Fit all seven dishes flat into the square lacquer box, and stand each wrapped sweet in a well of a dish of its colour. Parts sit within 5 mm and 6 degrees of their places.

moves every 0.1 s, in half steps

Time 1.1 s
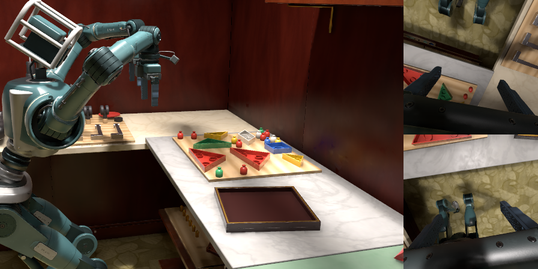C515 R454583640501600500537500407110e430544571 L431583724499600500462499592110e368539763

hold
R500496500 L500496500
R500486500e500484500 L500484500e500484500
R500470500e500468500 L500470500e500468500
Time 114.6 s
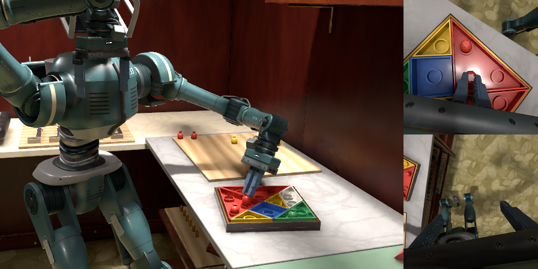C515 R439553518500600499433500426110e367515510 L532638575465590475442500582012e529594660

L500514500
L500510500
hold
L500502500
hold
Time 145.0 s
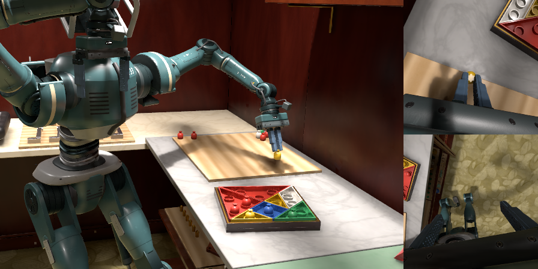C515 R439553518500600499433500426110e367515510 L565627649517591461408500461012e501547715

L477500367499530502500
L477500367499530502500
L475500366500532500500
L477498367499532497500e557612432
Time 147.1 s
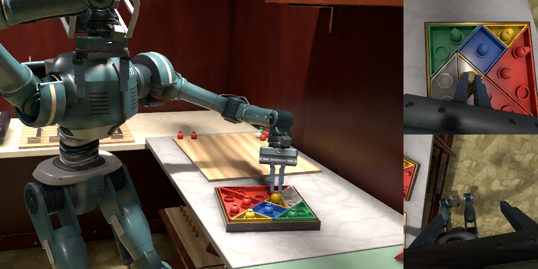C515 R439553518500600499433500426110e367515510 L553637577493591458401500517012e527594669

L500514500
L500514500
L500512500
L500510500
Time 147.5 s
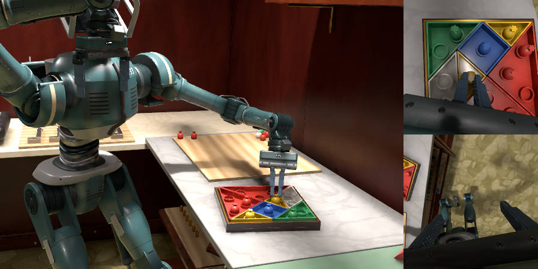C515 R439553518500600499433500426110e367515510 L553640578493591458401500517012e527595668

hold
hold
hold
L500500500500500500510
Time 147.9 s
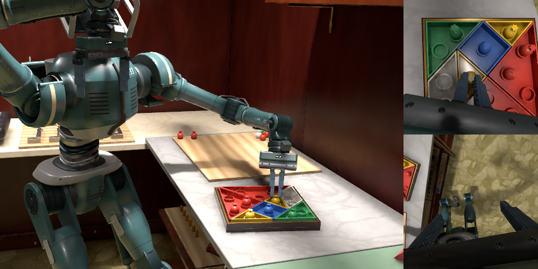C515 R439553518500600499433500426110e367515510 L553640578493591458401500517012e527595668

L500500500500500500508
hold
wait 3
L500490500
L499480502
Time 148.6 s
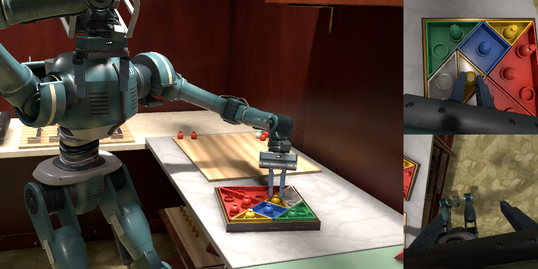C515 R439553518500600499433500426110e367515510 L553640578493591459401500517020e527595668

L501472511500498500500
L504472522500494500500
L508482547500488500500
L511494573500482500500
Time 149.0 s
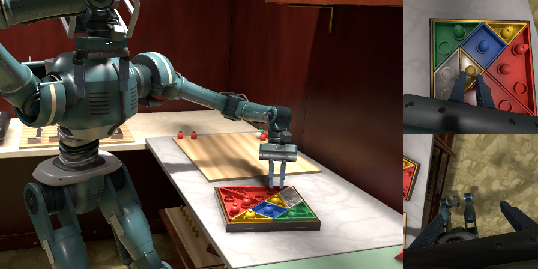C515 R439553518500600499433500426110e367515510 L554634583495591458401500512020e527592674

L513500598499474502500
L516500616499468502500
L519500627500466500500
L518500629500466500500
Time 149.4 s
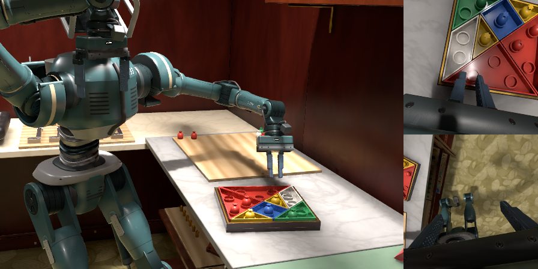C515 R439553518500600499433500426110e367515510 L557634606504591458400500491020e520582695

L519500634500466500500
L519502632500466500500
L519502632500466500500
L519500632500466500500
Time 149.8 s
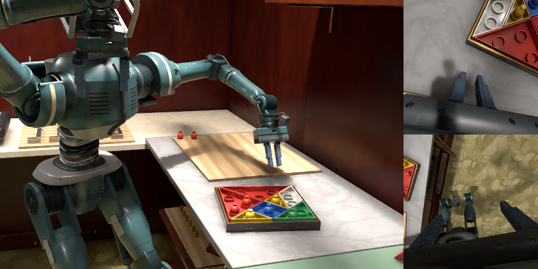C515 R439553518500600499433500426110e367515510 L561634634515590460406500466020e509558711

L521500634500464500500
L521500634500464500500e452440520
L519500632500466500500
L519500632501466503500
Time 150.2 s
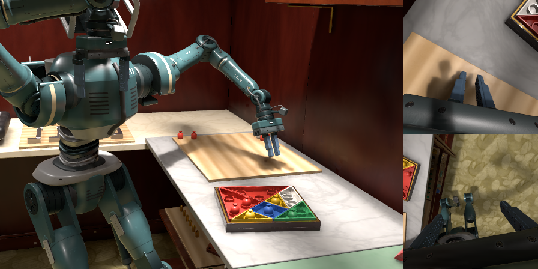C515 R439553518500600499433500426110e367515510 L565634663525590465418500443020e498543715

L519502632501466503500
L519502632500466500500
L519502634500466500500
L517500631502466501500
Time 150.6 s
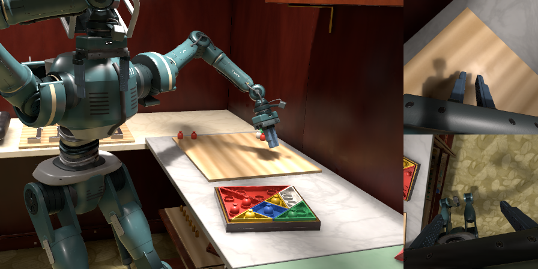C515 R439553518500600499433500426110e367515510 L569634691532590472435499424020e491541719

L517500631502466501500
L517500631500466500500
L519502632500464500500
L518502629502466501500
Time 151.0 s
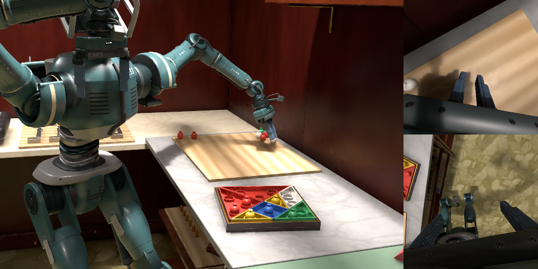C515 R439553518500600499433500426110e367515510 L572634719538591481457499410020e489544721

L517500625502468501500
L518500617500470500500
L514500595501474498500
L511502571503480499500
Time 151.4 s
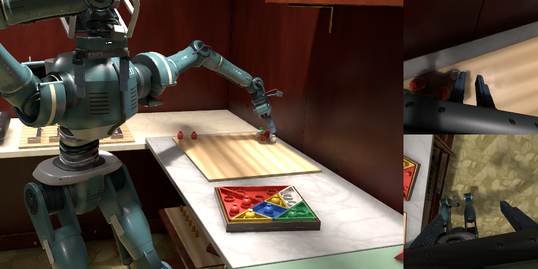C515 R439553518500600499433500426110e367515510 L576634744541591490477499403020e492551721

L506504542502488501500
L504508522
L502506507500498500500
hold
